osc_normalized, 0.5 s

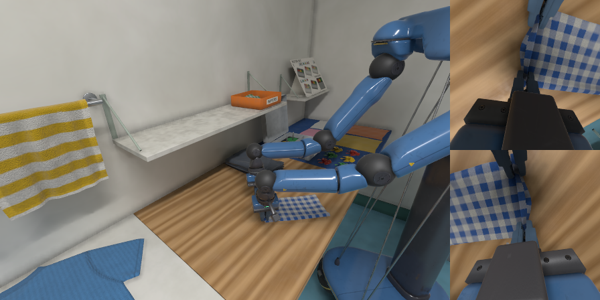R 610 -147 797, -3 29 -96, 100 -4 -4, 8. L 616 -35 797, -6 -29 -96, -100 4 5, 10. Base. Camera 798 629 1408, -6 -91 -41, -99 9 -6

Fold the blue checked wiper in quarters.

[-0.026, -0.001, 0.001, 0.000, 0.000, 0.000, 0.86, -0.025, -0.001, -0.006, -0.002, -0.007, 0.001, 0.91, 0.000, 0.000, 0.000]
